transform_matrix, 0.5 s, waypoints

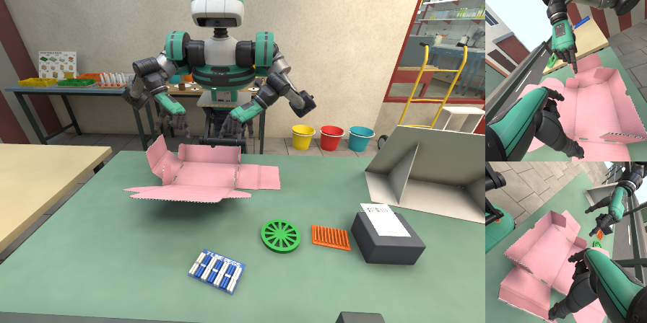R 497 -113 962, 17 -22 -96, 3 98 -22, 70, tips 15 -11 123, 15 105 124, 6 44 74, -10 40 66, -21 39 59. L 499 118 957, -1 -17 -98, -43 89 -15, 70, tips 15 11 123, 15 -104 124, 6 -44 75, -10 -41 66, -22 -39 60. Base. Camera 1207 198 1297, -84 -7 -53, -8 100 1
right matrix: -0.984 0.033 0.175 0.497 -0.006 0.975 -0.220 -0.113 -0.178 -0.218 -0.960 0.962; gripper: 0.070; thumb: 0.015 -0.011 0.123; index: 0.015 0.105 0.124; middle: 0.006 0.044 0.074; ring: -0.010 0.040 0.066; little: -0.021 0.039 0.059
left matrix: -0.902 -0.431 -0.014 0.499 -0.422 0.890 -0.174 0.118 0.087 -0.152 -0.985 0.957; gripper: 0.070; thumb: 0.015 0.011 0.123; index: 0.015 -0.104 0.124; middle: 0.006 -0.044 0.075; ring: -0.010 -0.041 0.066; little: -0.022 -0.039 0.060
base: 0.000 0.000 0.000

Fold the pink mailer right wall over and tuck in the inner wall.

right matrix: -0.976 0.037 0.215 0.560 0.001 0.986 -0.164 -0.122 -0.219 -0.160 -0.963 0.947; gripper: 0.036; thumb: 0.015 0.015 0.125; index: 0.015 0.083 0.126
left matrix: -0.842 -0.539 -0.005 0.498 -0.539 0.842 -0.034 0.046 0.023 -0.025 -0.999 0.942; gripper: 0.050; thumb: 0.015 -0.003 0.125; index: 0.015 -0.088 0.126; middle: 0.006 -0.044 0.074; ring: -0.010 -0.040 0.067; little: -0.021 -0.039 0.060
